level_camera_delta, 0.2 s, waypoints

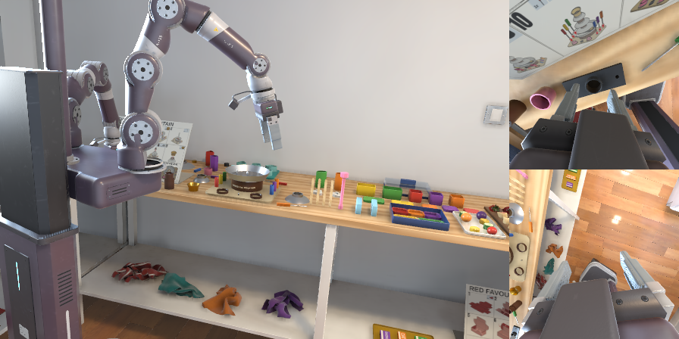R 64 206 1125, 26 96 6, 21 0 -98, 94. L -619 490 1706, 0 100 -1, 63 -1 -77, 54. Base. Camera 1337, 1 25 97, 100 -6 0

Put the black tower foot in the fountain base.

R500500500 L502514503501500500500
